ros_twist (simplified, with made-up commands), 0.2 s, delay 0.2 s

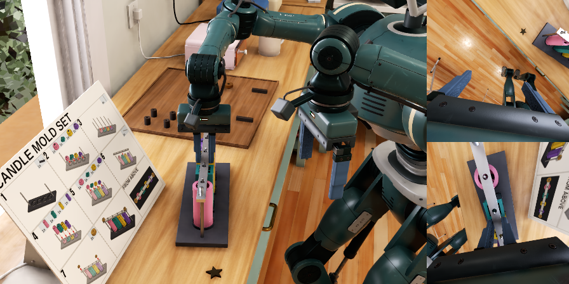R 498 15 131, 0 1 -100, 96 -29 0, 17. L 380 336 284, 0 0 -100, 0 -100 0, 110. Base. Camera 733 1018 786, -21 -83 -51, -97 24 0

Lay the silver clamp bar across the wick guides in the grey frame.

right_twist: {linear: {x: 0.000, y: -0.001, z: -0.003}, angular: {x: 0.00, y: -0.01, z: 0.00}}
right_gripper: {position: 0.007}
left_twist: {linear: {x: 0.000, y: 0.000, z: 0.000}, angular: {x: 0.00, y: 0.00, z: 0.00}}
left_gripper: {position: 0.110}
cmd_vel: {linear: {x: 0.000, y: 0.000}, angular: {z: 0.00}}
